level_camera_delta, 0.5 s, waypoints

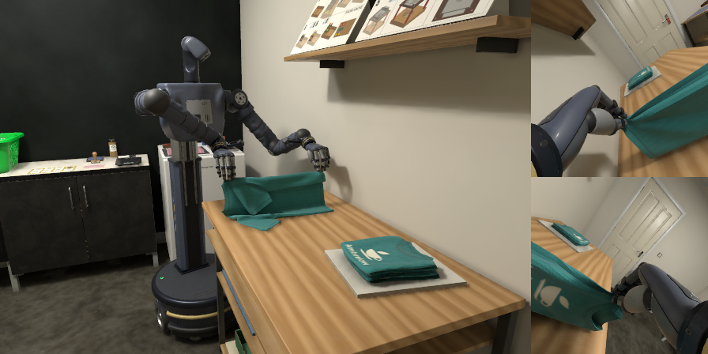R -133 340 1269, 18 86 -48, 29 -51 -81, 0, tips 15 39 125, 22 53 126, 4 53 127, -13 47 121, -28 49 110. L 223 341 1400, 17 86 -48, -29 51 81, 0, tips 15 -39 125, 22 -52 126, 3 -50 126, -12 -47 122, -28 -49 110. Base. Camera 1300, 0 26 97, 100 1 0

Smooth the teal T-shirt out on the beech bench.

R492519524502500501500t506543476i496474487m501485492r500500500l500500500 L492518523502500500500t506457476i497525488m502511494r500500500l500500500 B500500500
